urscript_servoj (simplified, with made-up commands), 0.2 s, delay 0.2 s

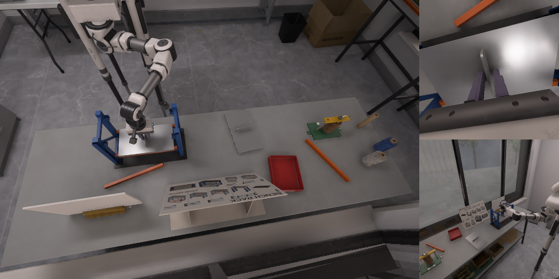R joints -61 100 89 93 80 90 -30, 767 128 125, 0 0 -100, -4 -100 0, 19. Torso joints 689. Base. Camera 1233 310 981, -42 13 -90, 20 98 5
servoj([-1.0573, 1.7452, 1.5590, 1.6203, 1.3952, 1.5753, -0.5234])
rq_move(211)
set_torso([0.689])
set_base([0.000, 0.000, 0.0000])

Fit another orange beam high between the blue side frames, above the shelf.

servoj([-1.0555, 1.7679, 1.5373, 1.6100, 1.3720, 1.5972, -0.5151])
set_base([0.000, 0.000, -0.0001])
